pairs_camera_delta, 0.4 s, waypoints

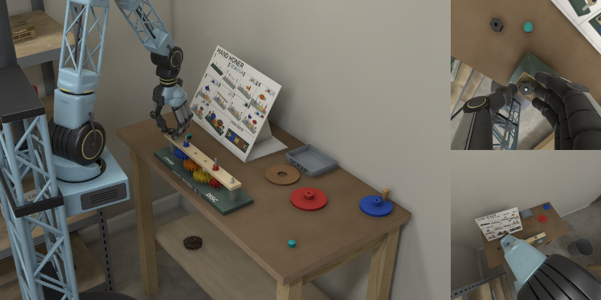R -190 -77 2409, 1 85 53, 92 20 -34, 33, tips 0 -28 176, 30 25 178, 0 27 178, -30 25 177. Base. Camera 1321, 0 -85 -53

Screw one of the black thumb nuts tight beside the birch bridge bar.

position x=-3 y=+5 z=-9 rotation rx=+0.0 ry=-1.5 rz=-0.9 grip=-1 thumb thumb_x=+0 thumb_y=-1 thumb_z=-1 index index_x=+0 index_y=+1 index_z=+0 middle middle_x=+0 middle_y=-1 middle_z=+0 ring ring_x=+0 ring_y=+1 ring_z=+0 | base forward=+0 left=+0 turn_left=+0.0
